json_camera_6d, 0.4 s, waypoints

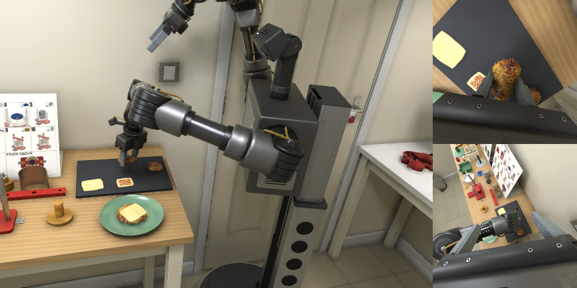R -195 -312 1099, -70 65 30, -10 -50 86, 110. L -327 60 1332, -25 81 53, 56 -33 76, 45. Base. Camera 778, 11 -88 -47
{"right": {"position": [-0.195, -0.312, 1.099], "rotation": [-0.705, -0.577, -0.413, -0.096, -0.499, 0.861], "gripper": 0.110}, "left": {"position": [-0.327, 0.060, 1.332], "rotation": [-0.789, -0.487, 0.374, 0.561, -0.325, 0.761], "gripper": 0.045}, "base": [0.000, 0.000, 0.000]}

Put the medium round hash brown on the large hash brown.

{"right": {"position": [-0.195, -0.311, 1.098], "rotation": [-0.705, -0.576, -0.413, -0.096, -0.501, 0.860], "gripper": 0.110}, "left": {"position": [-0.299, 0.109, 1.244], "rotation": [-0.783, -0.514, 0.349, 0.557, -0.333, 0.761], "gripper": 0.045}, "base": [0.000, 0.000, 0.000]}
